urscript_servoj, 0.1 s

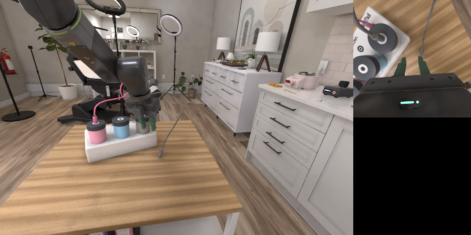R joints 6 49 78 -6 38 16, 665 -142 935, 27 -10 -96, -30 -95 1, 32. Torso joints 496. Base. Camera 115 -272 1215, 92 4 -40, 5 -100 3
servoj([0.1021, 0.8471, 1.3609, -0.1117, 0.6561, 0.2761])
rq_move(181)
set_torso([0.496])
set_base([0.000, 0.000, 0.0000])

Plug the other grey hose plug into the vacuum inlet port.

servoj([0.2026, 0.9308, 1.2246, 0.0976, 0.8126, -0.0311])
set_base([0.000, 0.000, -0.0001])
